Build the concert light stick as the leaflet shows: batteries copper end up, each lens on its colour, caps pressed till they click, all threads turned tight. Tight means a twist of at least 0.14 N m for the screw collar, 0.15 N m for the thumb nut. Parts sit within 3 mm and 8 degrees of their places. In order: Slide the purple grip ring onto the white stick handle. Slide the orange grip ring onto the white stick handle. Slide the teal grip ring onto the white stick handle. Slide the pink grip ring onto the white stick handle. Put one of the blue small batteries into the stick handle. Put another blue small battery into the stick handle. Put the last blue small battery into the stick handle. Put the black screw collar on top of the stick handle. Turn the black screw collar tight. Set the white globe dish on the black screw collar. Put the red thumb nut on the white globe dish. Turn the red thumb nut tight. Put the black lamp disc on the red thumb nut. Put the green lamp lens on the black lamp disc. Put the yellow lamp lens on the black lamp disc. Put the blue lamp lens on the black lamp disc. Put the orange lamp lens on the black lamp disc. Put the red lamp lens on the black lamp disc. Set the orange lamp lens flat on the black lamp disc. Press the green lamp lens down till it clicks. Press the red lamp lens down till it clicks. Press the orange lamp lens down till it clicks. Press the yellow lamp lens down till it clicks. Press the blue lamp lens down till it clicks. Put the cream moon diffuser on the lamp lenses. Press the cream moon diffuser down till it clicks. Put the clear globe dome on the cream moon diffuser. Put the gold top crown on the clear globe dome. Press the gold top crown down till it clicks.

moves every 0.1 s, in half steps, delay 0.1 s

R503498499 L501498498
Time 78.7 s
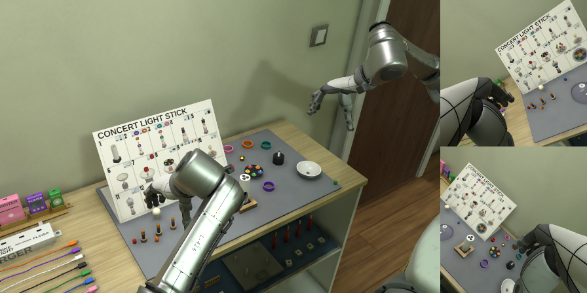C536 R581654494500600500432500573104t509490633i525612635m507613635r489613631e670637512 L478680424500600500568500427104t509510633i525388635m506387635r489387631e475668327

B504499497
L503498499 B515497490
B527495481
B536493475
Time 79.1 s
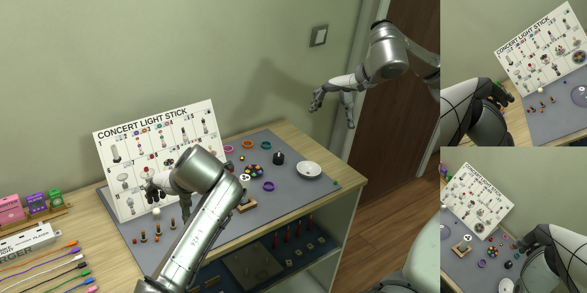C536 R582653497500600500433500574104t509490633i525612635m507613635r489613631e670637513 L477679430500600500567500426104t509510633i525388635m506387635r489387631e473668332

B539492474
B536493476
B526495482
B513497491
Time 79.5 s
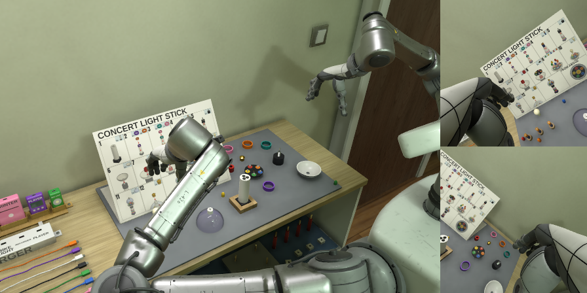C536 R583654517500600499439501579104t509490633i525612635m507613635r489613631e673637524 L473680457500600499561499421104t509510633i525388635m506387635r489387631e463668357

hold
hold
hold
hold
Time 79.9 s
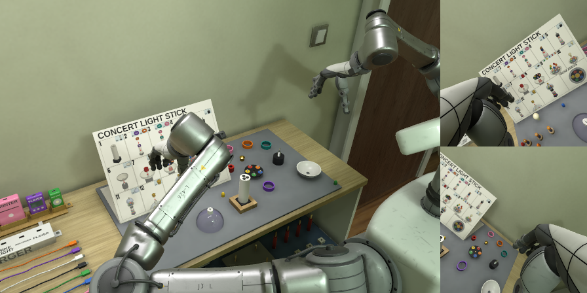C536 R585653516500600500440500580104t509490633i525612635m507613635r489613631e674637526 L474679458500600500560500420104t509510633i525388635m506387635r489387631e461667362

hold
R500500500
hold
hold
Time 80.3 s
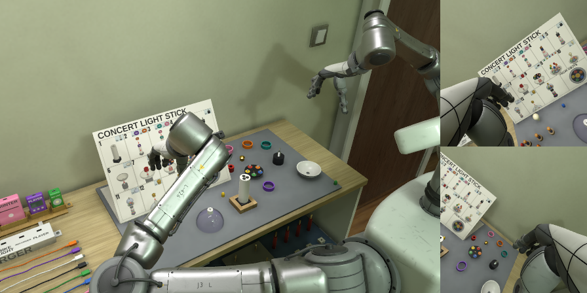C536 R584654517500600500440500580104t509490633i525612635m507613635r489613631e674637526 L474680459500600500560500420104t509510633i525388635m506387635r489387631e461668363

hold
hold
L502498501
L501492507502504505500
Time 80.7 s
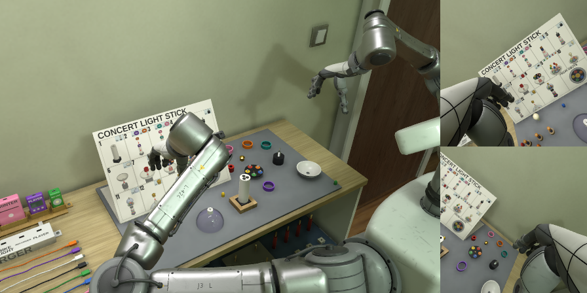C536 R584654517500600500440500580104t509490633i525612635m507613635r489613631e674637526 L474680459500600500560500420104t509510633i525388635m506387635r489387631e461668363

L501486518504510512500
L503478529505516519500
L505470541507520526500
L509462553507526535500
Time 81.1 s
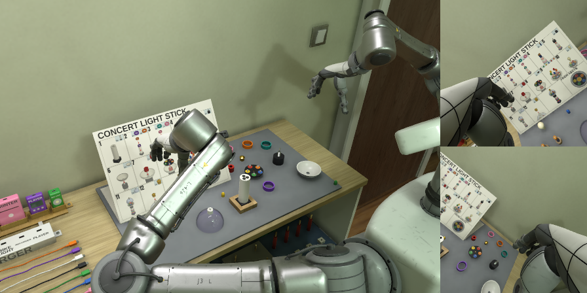C536 R584654517500600500440500580104t509490633i525612635m507613635r489613631e674637526 L474676464490599503553508415104t509510633i525388635m506387635r489387631e461667366

L515452564508532544500
L521438571509534553500e509488570
L532424577509536564500e512486578
L545412581510540573500e516478579
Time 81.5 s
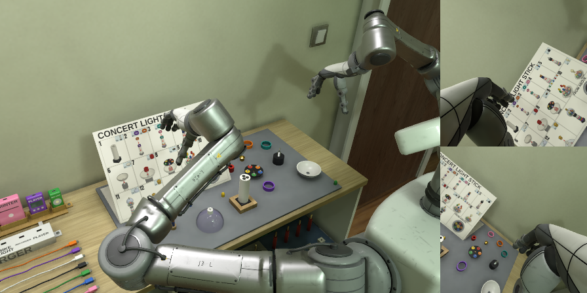C536 R584654517500600500440500580104t509490633i525612635m507613635r489613631e674637526 L475664479457589514525527407104t509510633i525388635m506387635r489387631e462664378

Re499502502 L562398583510542584500e519470581
L566400578508544594500e519470570
L546436563501546595500e508488529
L512484546493546592500e494512483
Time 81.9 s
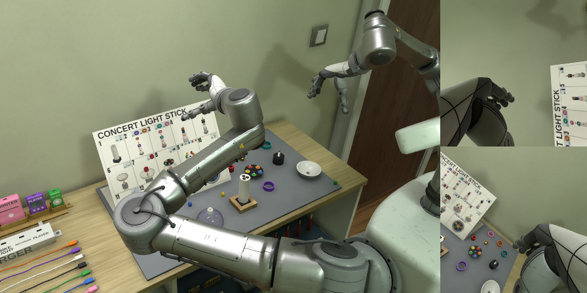C536 R584654517500600500440500580104t509490633i525612635m507613635r489613631e674637526 L486642498420547538474530408104t509510633i525388635m506387635r489387631e466658395

Re497502501 L492516531487546592500e485524451
L494532521485548597500e483524439
L504544512484550604500e485526436
L512542503488546611500e486524432
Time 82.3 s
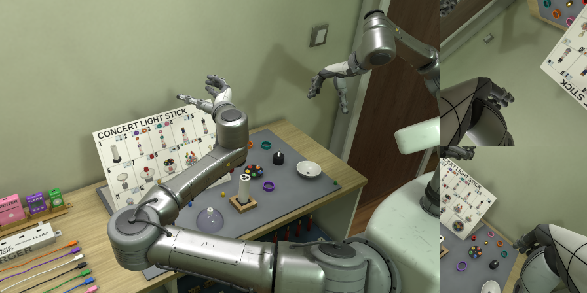C536 R584654517500600500440500580104t509490633i525612635m507613635r489613631e674637526 L487644507423493564437487423104t509510633i525388635m506387635r489387631e464660388

L513520490498536624500e491520442
L512498481509524635500e493520448
L517496474512518643500e495516453
L515500478509518646500e496496457
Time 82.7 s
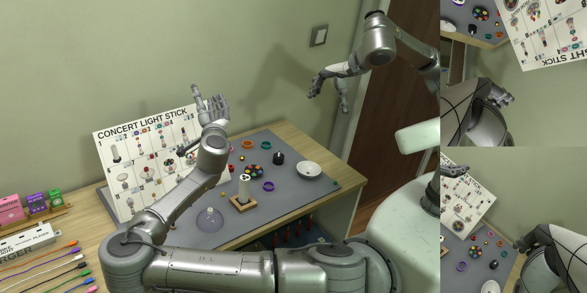C536 R584654517500600500440500580104t509490633i525612635m507613635r489613631e674637526 L492644506474442577463432436104t509510633i525388635m506387635r489387631e461664375

L504498484503522639500
L496482483495526631500
L491474475488524627500
L483482463483522623500
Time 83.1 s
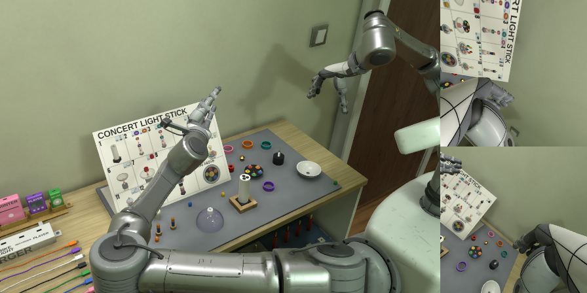C536 R584654517500600500440500580104t509490633i525612635m507613635r489613631e674637526 L497643502548454575529428437104t509510633i525388635m506387635r489387631e461656366

L487516456476524620500e512414470
L504560452470528613500e512436486
L510590452465532604500e512446498
L500592451464530595500
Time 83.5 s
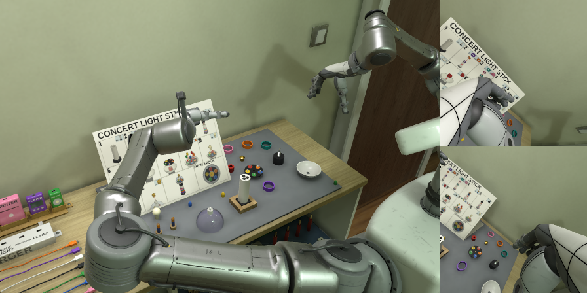C536 R584654517500600500440500580104t509490633i525612635m507613635r489613631e674637526 L497654492573525564568461437104t509510633i525388635m506387635r489387631e463636359

L483580452466526585500
L465564452470522574500
L458548455472518564500
L456536459474512554500e509472506
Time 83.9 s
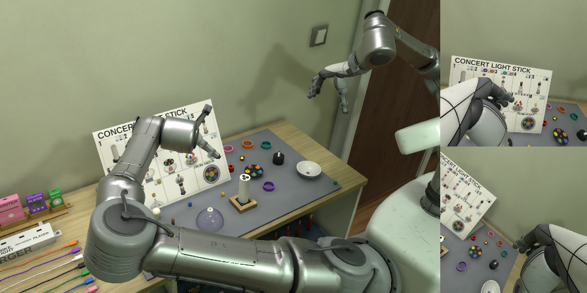C536 R584654517500600500440500580104t509490633i525612635m507613635r489613631e674637526 L490673481551577539571488431104t509510633i525388635m506387635r489387631e465628358

L461522467480508544500e509474506
L468512477485506533500e505484504
L479506483490504520500e502492505
L490502492494502510500
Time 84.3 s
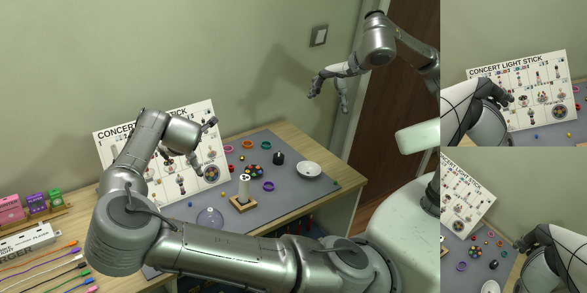C536 R584654517500600500440500580104t509490633i525612635m507613635r489613631e674637526 L481679474527593525569499427104t509510633i525388635m506387635r489387631e467623357

L500500496
hold
L503498499
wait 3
L503498497
L503496497
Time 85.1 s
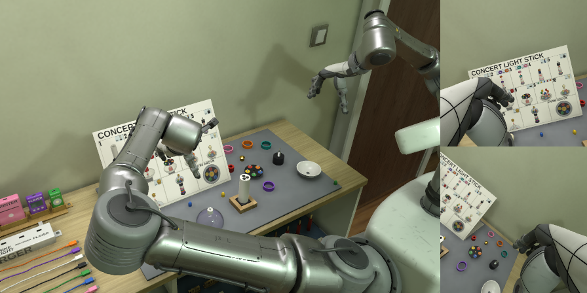C536 R584654517500600500440500580104t509490633i525612635m507613635r489613631e674637526 L480679473525594523568500427104t509510633i525388635m506387635r489387631e467622357

hold
hold
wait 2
Ri498500500m499486499r500495501
Ri495500500m498458489r499471498
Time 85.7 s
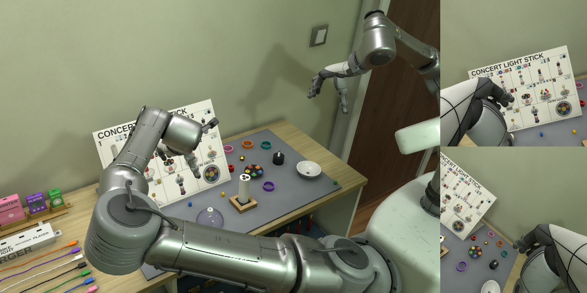C536 R584654517500600500440500580104t509490633i525612635m507613635r489613631e674637526 L480679473525594523568500427104t509510633i525388635m506387635r489387631e467622357

Ri493500500m499441463r499437474
Ri494500499m501454449r500440447
Rm501480460r506468450
Rr502495471
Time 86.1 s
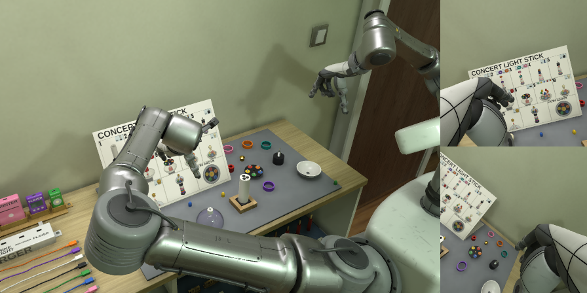C536 R584654517500600500440500580075t509490633i518611635m505551599r488549604e674637526 L480679473525594523568500427104t509510633i525388635m506387635r489387631e467622357

Rr500500490
Rr500500494
R500506500499500502500t501505501i499500500 L503504499503504497500
R494528504496498505500t501508501i499497500 L501514498508514490500
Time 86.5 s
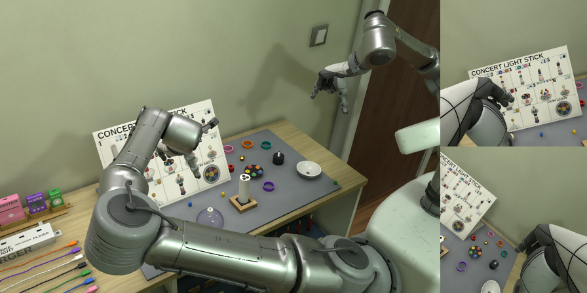C536 R584654517500600500440500580071t509490633i517608636m506547581r490544573e674637526 L480679473525594523568500427104t509510633i525388635m506387635r489387631e467622357

R486552507495494507500t502510501i500494500 L499526497513526484500
R478574511492492510500t501510500i500491500 L496540499517538474500
R476578512491492512500t501509500i500491500 L492542499518540471500
R483562510494494510500t501509500i500491500 L489532500516530476500
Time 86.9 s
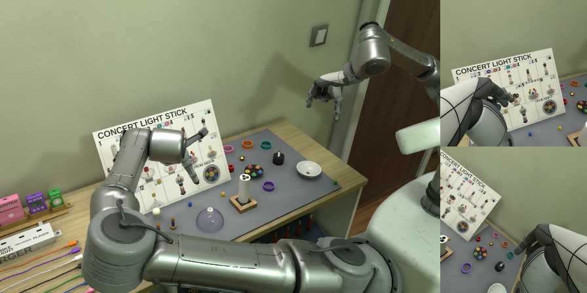C536 R581664519496600496437501577056t511501634i516600636m506547581r490544571e677644526 L481684473540588524553499415104t509510633i525388635m506387635r489387631e465631353

R489546506494496509500t501509500i500491500 L494524500512522481500
R491538505495496507500t501509500i500491500 L500518500509518484500e489584506
R491538505495496507500t500502500i501498500e501520498 L504518501506518485500e490626515
R486552509494496509500t501522497i502479497m501500497r500500498e510542497 L501520503506520485500e499668525
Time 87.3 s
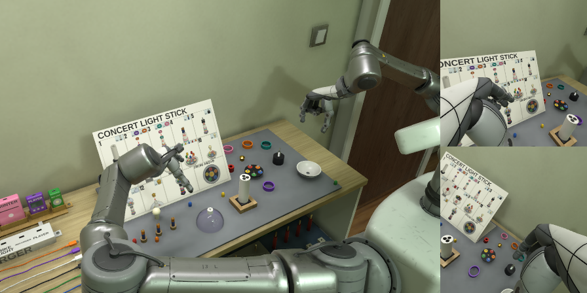C536 R577676521490599491434500575039t512513634i516588636m506547581r490544571e680653526 L480690473557579522536500407104t509510633i525388635m506387635r489387631e462648352

R480574513491494512500t500500499i500498499m501500500r499500500 L497522501507520483500e516696547
R474592516488492513500t500499500i499502500r500500501 L494520498503514486500e528668550
R474596517488490513500m500500501 L495512496501506492500e520586532
R476596516488490514500 Le507526514
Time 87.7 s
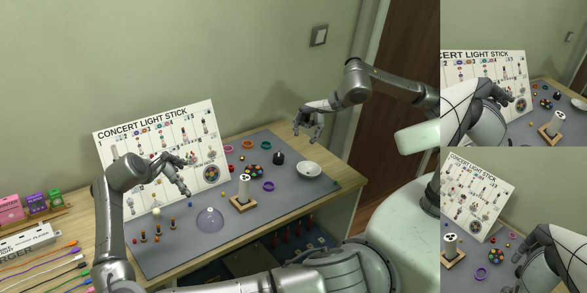C536 R572691523484597483430501572030t513519634i517582635m507547580r489544571e682664525 L480694474568572517523501403104t509510633i525388635m506387635r489387631e464684359

R475596514488492514500
R474596516488492513500
R472598517488490513500
R471596519487492512500
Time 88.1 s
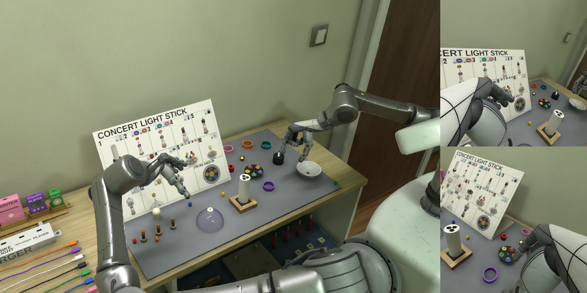C536 R565712526477593473425500566033t513517634i516585636m507547580r490544572e683679523 L480694473569571516522501403104t509510633i525388635m506387635r489387631e465687360

R472592517487492512500
R478578513489494511500
R484560509493496508500
R490536504496496505500
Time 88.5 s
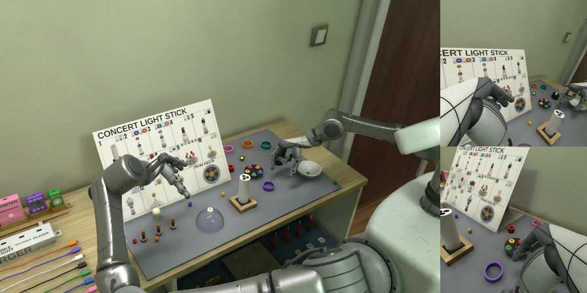C536 R559732530472588462421501561033t513517634i516585636m507547580r490544572e679694519 L480694473569571516522501403104t509510633i525388635m506387635r489387631e465687360

R496514500499498504500
hold
hold
hold
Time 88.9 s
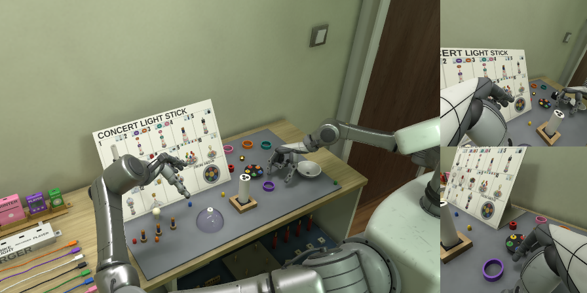C536 R558737531470586460420500560033t513517634i516585636m507547580r490544572e678698518 L480694473569571516522501403104t509510633i525388635m506387635r489387631e465687360

hold
hold
R503496499
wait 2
R501498498
hold
R492496493
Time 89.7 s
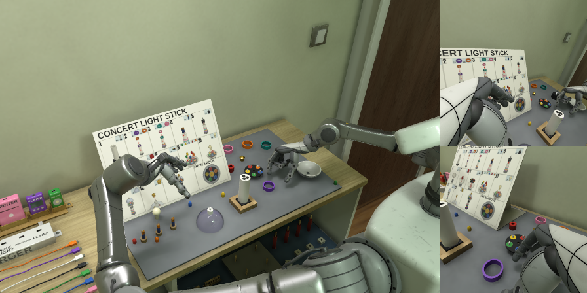C536 R558737531470586460420500560033t513517634i516585636m507547580r490544572e678698518 L480694473569571516522501403104t509510633i525388635m506387635r489387631e465687360

R477496482
R465500475
R459506473
R468514478
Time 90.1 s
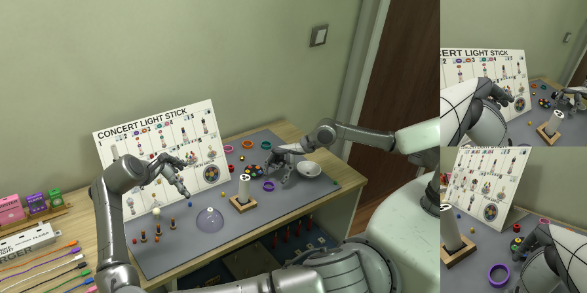C536 R553737528470586460420500560033t513517634i516585636m507547580r490544572e674699519 L480694473569571516522501403104t509510633i525388635m506387635r489387631e465687360

R486522488
R499520497
R503510499
hold
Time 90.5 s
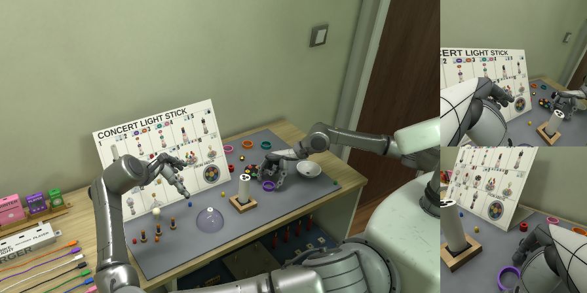C536 R549741525470587460420500560033t513517634i516585636m507547580r490544572e670701518 L480694473569571516522501403104t509510633i525388635m506387635r489387631e465687360

hold
hold
Rt501504500i500496500
Rt501506500i500494500
Ri500494500
